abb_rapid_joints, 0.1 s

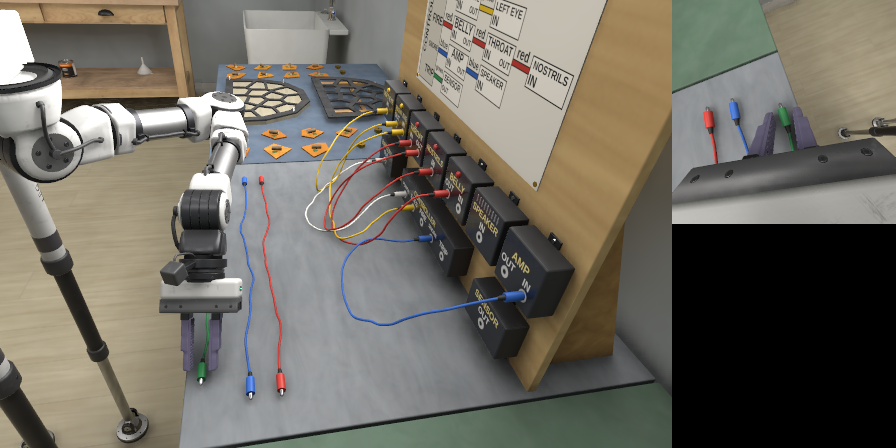R joints -45 82 100 143 -77 -50 -1, 479 -277 22, -9 -64 -77, -99 14 0, 25. Torso joints 623. Base. Camera 574 -711 574, 18 79 -58, 98 -19 5
MoveAbsJ [-44.9,82.0,99.7,142.7,-76.8,-50.5,-0.7], vmax, fine, tool0;
g_MoveTo 25.4;
Set_torso [623.1];
Set_base [0.0,0.0,0.0];

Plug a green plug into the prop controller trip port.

MoveAbsJ [-44.9,81.4,100.8,142.5,-75.5,-50.3,-0.6], vmax, fine, tool0;
Set_base [0.3,0.0,0.0];
